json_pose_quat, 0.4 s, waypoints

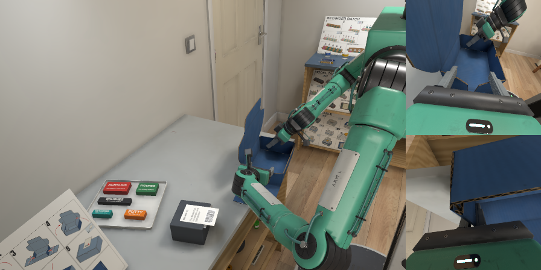R 488 -119 858, 64 7 -76, -11 99 0, 11. L 436 107 898, 10 -93 -35, -100 -10 -1, 77. Base. Camera 63 1026 1649, 49 -71 -52, -85 -53 -7
{"right": {"position": [0.488, -0.119, 0.858], "rotation": [0.345, -0.051, 0.937, 0.018], "gripper": 0.011}, "left": {"position": [0.436, 0.107, 0.898], "rotation": [0.380, 0.606, -0.553, 0.427], "gripper": 0.077}, "base": [0.000, 0.000, 0.000]}

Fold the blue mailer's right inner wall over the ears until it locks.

{"right": {"position": [0.487, -0.119, 0.855], "rotation": [0.345, -0.053, 0.937, 0.015], "gripper": 0.010}, "left": {"position": [0.432, 0.112, 0.896], "rotation": [0.377, 0.611, -0.548, 0.430]}}
